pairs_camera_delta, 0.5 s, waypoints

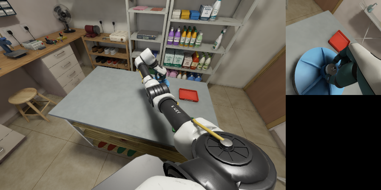R 132 -124 798, -1 69 72, 100 3 -2, 14, tips 15 26 125, 15 67 126, 6 43 74, -10 40 66, -21 39 59. Base. Head -33 45. Camera 1460, 1 -69 -73

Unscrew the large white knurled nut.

position x=+1 y=+0 z=+0 rotation rx=+0.4 ry=-26.7 rz=-27.9 grip=-14 thumb thumb_x=+1 thumb_y=+17 thumb_z=-6 index index_x=+3 index_y=-17 index_z=-7 middle middle_x=+0 middle_y=+0 middle_z=-3 ring ring_x=+0 ring_y=+0 ring_z=-3 little little_x=+1 little_y=+0 little_z=-4 | base forward=+0 left=+0 turn_left=+0.0 | head pan=+0.3 tilt=-0.1
